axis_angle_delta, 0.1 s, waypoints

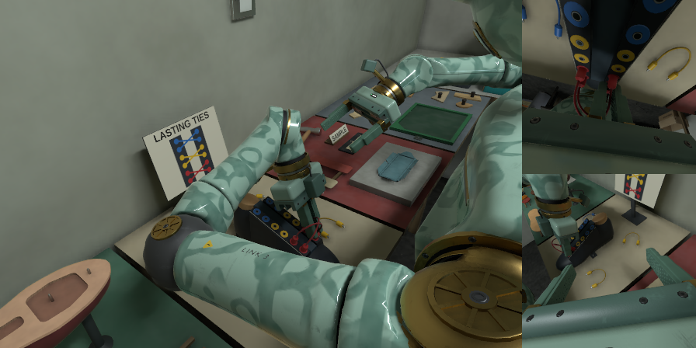R 440 -205 190, 40 75 -53, 88 -48 -2, 110. L 380 -11 82, -40 1 -92, 5 -100 -3, 9. Base. Camera 127 432 549, 55 -63 -55, -77 -64 -3

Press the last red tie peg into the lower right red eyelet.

right position: 0.0 0.4 -0.4; rotation: 0.00 0.01 1.00 3.4; gripper: 7.1
left position: 0.1 0.0 0.0; rotation: -0.61 -0.31 -0.73 0.5; gripper: 0.0
base: 0.0 0.0 0.0
